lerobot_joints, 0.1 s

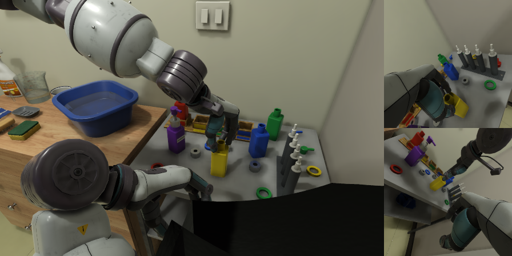R joints 16 -5 -52 138 -68 -115 19, 377 -19 911, 0 -39 -92, 95 -29 12, 50, tips 22 23 154, 30 93 155, 6 93 154. L joints -58 145 60 121 43 -55 87, 636 2 919, -1 -1 -100, -94 34 0, 34, tips 21 -31 153, 30 -85 155, 6 -85 154. Torso joints 477. Base. Camera 163 -145 1306, 74 37 -57, 44 -90 -2
{"right_j1.pos": 16.4, "right_j2.pos": -4.8, "right_j3.pos": -52.0, "right_j4.pos": 138.4, "right_j5.pos": -67.6, "right_j6.pos": -115.0, "right_j7.pos": 18.7, "right_grip.pos": 42, "right_thumb_x.pos": 21.5, "right_thumb_y.pos": 23.1, "right_thumb_z.pos": 153.6, "right_index_x.pos": 29.7, "right_index_y.pos": 93.0, "right_index_z.pos": 154.6, "right_middle_x.pos": 5.9, "right_middle_y.pos": 93.3, "right_middle_z.pos": 154.2, "left_j1.pos": -57.6, "left_j2.pos": 145.2, "left_j3.pos": 60.3, "left_j4.pos": 120.9, "left_j5.pos": 42.6, "left_j6.pos": -55.3, "left_j7.pos": 86.7, "left_grip.pos": 29, "left_thumb_x.pos": 21.4, "left_thumb_y.pos": -30.5, "left_thumb_z.pos": 153.1, "left_index_x.pos": 29.8, "left_index_y.pos": -85.2, "left_index_z.pos": 154.7, "left_middle_x.pos": 5.6, "left_middle_y.pos": -85.0, "left_middle_z.pos": 154.0, "t1.pos": 477.0, "forward.pos": 0.0, "left.pos": 0.0, "turn_left.pos": 0.0}

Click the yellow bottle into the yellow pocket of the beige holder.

{"right_j1.pos": 16.4, "right_j2.pos": -4.8, "right_j3.pos": -52.0, "right_j4.pos": 138.4, "right_j5.pos": -67.6, "right_j6.pos": -115.0, "right_j7.pos": 18.7, "right_grip.pos": 42, "right_thumb_x.pos": 21.6, "right_thumb_y.pos": 23.1, "right_thumb_z.pos": 153.7, "right_index_x.pos": 29.7, "right_index_y.pos": 92.5, "right_index_z.pos": 154.7, "right_middle_x.pos": 5.9, "right_middle_y.pos": 93.5, "right_middle_z.pos": 154.3, "left_j1.pos": -57.5, "left_j2.pos": 145.2, "left_j3.pos": 60.3, "left_j4.pos": 120.9, "left_j5.pos": 42.6, "left_j6.pos": -55.3, "left_j7.pos": 86.7, "left_grip.pos": 26, "left_thumb_x.pos": 21.4, "left_thumb_y.pos": -33.5, "left_thumb_z.pos": 153.1, "left_index_x.pos": 29.8, "left_index_y.pos": -81.2, "left_index_z.pos": 154.7, "left_middle_x.pos": 5.6, "left_middle_y.pos": -82.0, "left_middle_z.pos": 154.0, "t1.pos": 477.0, "forward.pos": 0.0, "left.pos": 0.0, "turn_left.pos": 0.0}
